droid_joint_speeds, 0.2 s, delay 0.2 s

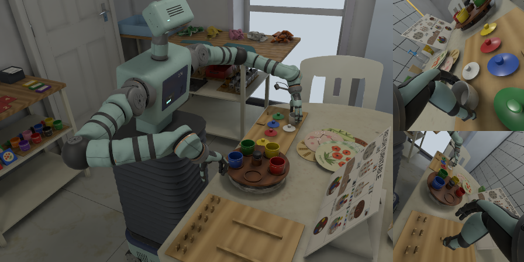R joints 26 90 -14 122 123 -66 -7, 420 -285 941, 0 0 -100, 51 86 0, 52, tips 13 7 105, 20 72 105, 5 72 105. L joints 29 73 -26 80 126 -66 -41, 498 428 790, 0 0 -100, -61 79 0, 65, tips 13 -1 105, 20 -79 106, 6 -78 105. Torso joints 203. Base. Camera 819 -1021 1637, -44 72 -53, 87 48 -7

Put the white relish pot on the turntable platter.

[0.00, 0.00, 0.00, 0.00, 0.00, 0.00, 0.00, 0.36, 0.000, 0.000, 0.000, 0.000, 0.000, 0.000, 0.000, 0.000, 0.000, 0.00, 0.00, 0.00, 0.00, 0.00, 0.00, 0.00, 0.25, -0.001, -0.012, 0.001, 0.000, 0.013, 0.001, 0.000, 0.025, 0.000, 0.000, 0.000, 0.000, 0.00]
